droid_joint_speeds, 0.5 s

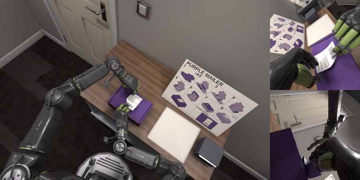R joints 48 27 -86 120 -44 -74 51, 491 0 957, 90 -12 -42, 40 60 69, 0, tips 14 47 122, 24 48 124, 6 51 124, -10 43 56, -22 42 51. L joints 83 13 -72 51 105 -79 -59, 580 15 975, 0 0 -100, 8 100 0, 25, tips 15 -27 125, 21 -67 126, 4 -67 126, -13 -68 122, -28 -69 110. Torso joints 404. Base. Camera 219 -92 1810, 41 9 -91, 35 -93 7

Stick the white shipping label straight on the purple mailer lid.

[0.00, 0.00, 0.00, 0.00, 0.00, 0.00, 0.00, 1.00, 0.000, 0.000, 0.000, 0.000, 0.000, 0.000, 0.000, 0.000, 0.000, 0.000, 0.000, 0.000, 0.000, 0.000, 0.000, -0.10, -0.13, -0.05, -0.01, -0.07, 0.15, 0.05, 0.74, 0.000, 0.000, 0.000, 0.000, 0.000, 0.000, 0.000, 0.000, 0.000, 0.000, 0.000, 0.000, 0.000, 0.000, 0.000, -0.001, 0.000, 0.000, 0.000]
